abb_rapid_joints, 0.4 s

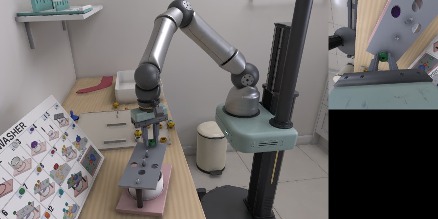R joints 11 44 62 104 -45 61 -44, 465 273 922, 0 0 -100, 93 37 0, 26. Torso joints 485. Base. Camera 489 995 1372, -9 -90 -42, -99 11 -3
MoveAbsJ [11.2,44.1,62.1,103.6,-44.6,61.0,-43.6], vmax, fine, tool0;
g_MoveTo 25.9;
Set_torso [485.0];
Set_base [0.0,0.0,0.0];

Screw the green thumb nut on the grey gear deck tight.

MoveAbsJ [4.5,37.3,50.2,103.7,-34.2,55.4,3.4], vmax, fine, tool0;
g_MoveTo 16.4;
Set_base [0.0,0.1,0.0];
